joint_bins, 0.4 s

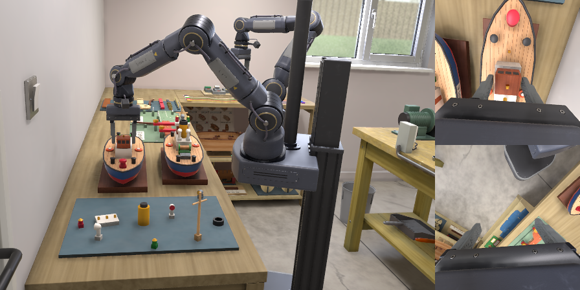R joints -9 -23 -28 108 -30 86 8, 228 -421 324, 0 1 -100, 43 90 1, 110. L joints 6 40 10 83 -30 62 -52, 539 228 146, 0 0 -100, 94 35 0, 57. Torso joints 553. Base. Camera 4 1571 563, 14 -95 -28, -98 -17 6

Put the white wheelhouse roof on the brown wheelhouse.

128 128 128 128 128 128 128 255 126 121 130 124 131 139 126 132 128 128 128 128
